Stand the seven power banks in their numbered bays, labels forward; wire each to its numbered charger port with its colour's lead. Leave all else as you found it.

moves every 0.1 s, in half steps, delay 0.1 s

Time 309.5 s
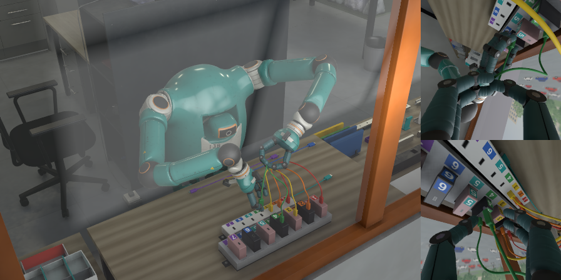C534 R536776562544589509515482597033t500474646i512525647m488526647e445755574 L541749573434554448573529438000t500507629i512496630m488498630e605708673

R497498496498506499500t500511497i500492498m500492498
Rt500503500i500497500m500498500
Rt500509497i500493498m500494498
Rt500516493i500486495m500487496
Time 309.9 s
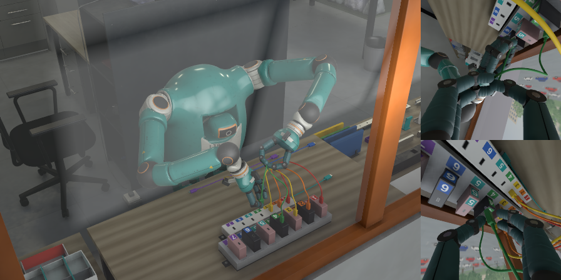C534 R536776561545589507518483597018t500483645i512518646m488519646e444755574 L541749573434554448573529438000t500507629i512496630m488498630e605708673

Rt500503501i500496501m500497501
Rt500499503i500499502m500499502
Rt500492504i500504502m500500503
Rm500497501
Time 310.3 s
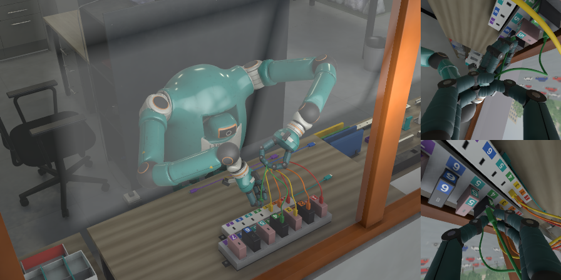C534 R536776561545589507518483597008t500488645i512512647m488513646e444755574 L541749573434554448573529438000t500507629i512496630m488498630e605708673

Rt500496500m500495500
Ri500502500m500494500
Rm500494500
Rt500503499i500497499m500498499
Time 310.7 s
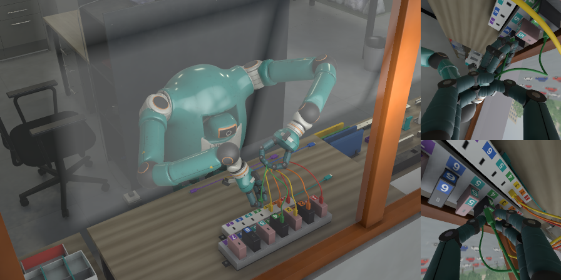C534 R536776562545589507518483597012t500483645i512516647m488508647e444755574 L541749573434554448573529438000t500507629i512496630m488498630e605708673

Rt500519492i500485494m500488493
Rt500503500i500497500m500498500
Rt500501501i500498501
Rt500507497i500491497m500495498
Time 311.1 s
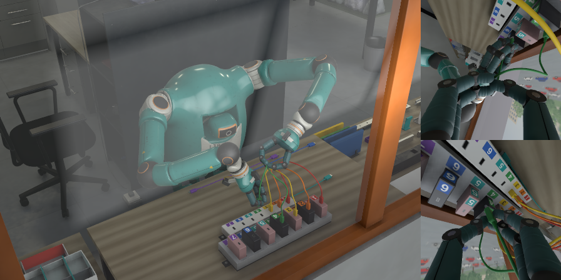C534 R536776562545589507518483597002t500489644i512512646m488503646e444755574 L541749573434554448573529438000t500507629i512496630m488498630e605708673

Rt500524486i500480490m500482489
Rt500533476i500472483m500474482
hold
Rt500530478i500471483m500479486
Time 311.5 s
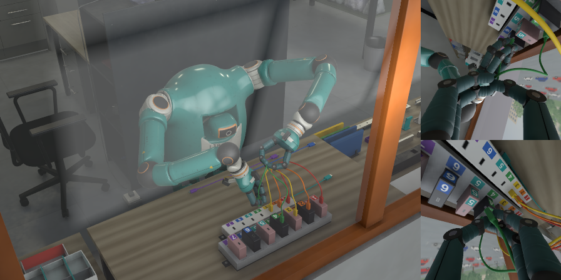C534 R536776562545589507518483597000t500494642i512510646m488497642e444755574 L541749573434554448573529438000t500507629i512496630m488498630e605708673

hold
Ri500470483
hold
Lt500495495i500503497m500501497
Lt500510501i500488500m500487500
Lt500519500i500479500m500477500
